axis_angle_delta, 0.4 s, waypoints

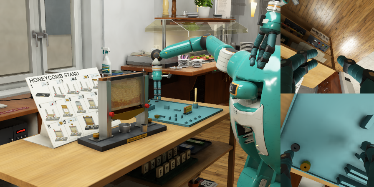R 181 -698 61, 1 6 -100, 45 89 6, 126, tips 0 -75 146, 12 74 147, -12 74 146. L 376 324 365, 26 -10 -96, 44 90 3, 38, tips 0 28 146, 12 -27 146, -12 -27 147. Base. Camera 1136 1139 480, -41 -89 -19, -91 42 0

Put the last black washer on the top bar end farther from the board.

right position: -2.4 -5.3 -0.9; rotation: -0.12 0.04 0.99 22.3; gripper: 10.2; thumb: 0.0 1.5 0.0; index: 0.0 -1.7 0.0; middle: 0.0 -1.9 0.0
left position: 0.0 0.0 0.0; gripper: 3.8; thumb: 0.0 0.0 0.0; index: 0.0 0.0 0.0; middle: 0.0 0.0 0.0
